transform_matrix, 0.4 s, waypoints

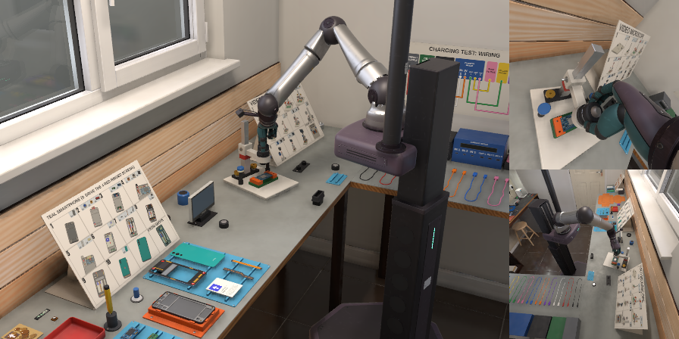R 547 55 163, 1 1 -100, 68 -73 0, 35, tips 14 20 124, 24 70 125, 6 71 125, -10 43 56, -22 42 51. Base. Camera -903 1639 1053, 62 -66 -42, -73 -68 -1
matrix: 0.733 0.680 0.012 0.547 0.680 -0.733 0.010 0.055 0.016 0.001 -1.000 0.163; gripper: 0.035; thumb: 0.014 0.020 0.124; index: 0.024 0.070 0.125; middle: 0.006 0.071 0.125; ring: -0.010 0.043 0.056; little: -0.022 0.042 0.051
base: 0.000 0.000 0.000

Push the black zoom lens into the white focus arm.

matrix: 0.733 0.681 0.010 0.546 0.681 -0.733 0.009 0.055 0.013 0.000 -1.000 0.149; gripper: 0.020; thumb: 0.018 0.054 0.112; index: 0.021 0.053 0.120; middle: 0.005 0.054 0.118; ring: -0.010 0.044 0.056; little: -0.022 0.042 0.050
